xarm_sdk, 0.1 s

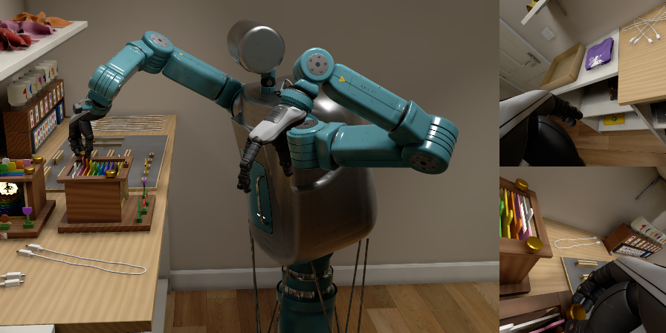R 585 -138 153, 0 0 -100, 43 -90 0, 19, tips 15 30 124, 24 64 125, 6 64 125. L 297 470 246, 0 0 -100, -91 -42 0, 96, tips 15 12 123, 21 -106 124, 4 -106 125. Base. Camera 705 1598 638, -30 -91 -30, -95 31 1
right.set_servo_cartesian([585.2, -138.0, 152.7, 179.9, 0.0, 25.5])
right.set_gripper_position(169)
right.move_thumb(15.2, 30.3, 124.2)
right.move_index(24.0, 64.5, 124.7)
right.move_middle(5.8, 64.2, 125.0)
left.set_servo_cartesian([297.3, 469.6, 245.6, 179.8, -0.1, -65.0])
left.set_gripper_position(850)
left.move_thumb(15.2, 12.0, 123.1)
left.move_index(21.2, -105.7, 124.2)
left.move_middle(4.1, -106.2, 125.3)
base.move(0.0, 0.0, 0.0)

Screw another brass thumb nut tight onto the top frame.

right.set_servo_cartesian([585.8, -139.2, 152.6, 180.2, 0.0, 45.1])
right.set_gripper_position(192)
right.move_thumb(15.3, 28.9, 124.2)
right.move_index(23.9, 65.7, 124.6)
right.move_middle(5.8, 65.4, 124.8)
left.set_servo_cartesian([296.7, 469.4, 245.5, 179.9, 0.0, -65.0])
base.move(0.0, 0.1, 0.0)
